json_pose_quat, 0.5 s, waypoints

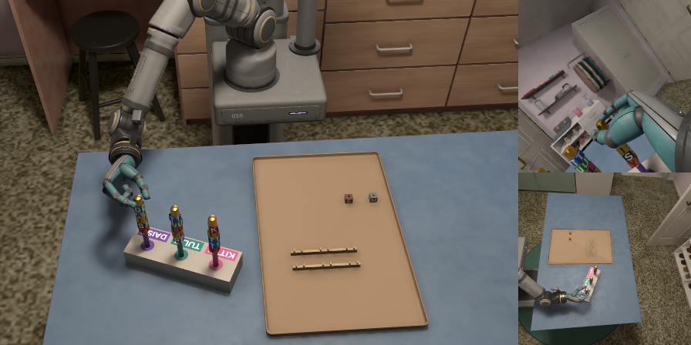R 608 -244 1019, 77 63 -4, 63 -77 1, 8, tips 13 24 104, 14 54 106, 5 37 54. Base. Camera 1371 -81 1852, -70 5 -71, 8 100 0
{"arm": {"position": [0.608, -0.244, 1.019], "rotation": [0.229, -0.677, -0.247, -0.655], "gripper": 0.008, "thumb": [0.013, 0.024, 0.104], "index": [0.014, 0.054, 0.106], "middle": [0.005, 0.037, 0.054]}, "base": [0.000, 0.000, 0.000]}

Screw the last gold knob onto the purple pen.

{"arm": {"position": [0.604, -0.247, 1.014], "rotation": [0.289, -0.658, -0.301, -0.627], "gripper": 0.000, "thumb": [0.013, 0.030, 0.103], "index": [0.013, 0.047, 0.104], "middle": [0.005, 0.036, 0.061]}}
